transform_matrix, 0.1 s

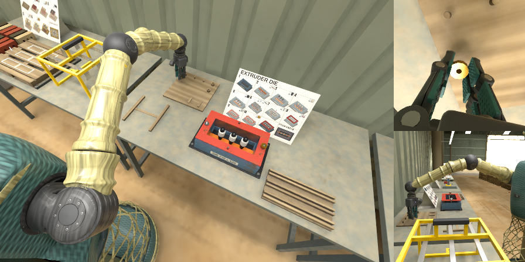R 1000 -221 69, 0 0 -100, -72 -70 -1, 25. Base. Camera 28 -498 863, 57 8 -82, 21 -98 5
matrix: 0.698 -0.716 0.004 1.000 -0.716 -0.698 0.004 -0.221 0.000 -0.006 -1.000 0.069; gripper: 0.025
base: 0.000 0.000 0.000

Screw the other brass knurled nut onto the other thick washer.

matrix: 0.882 -0.472 0.001 0.968 -0.472 -0.882 -0.001 -0.241 0.001 0.000 -1.000 0.100; gripper: 0.000
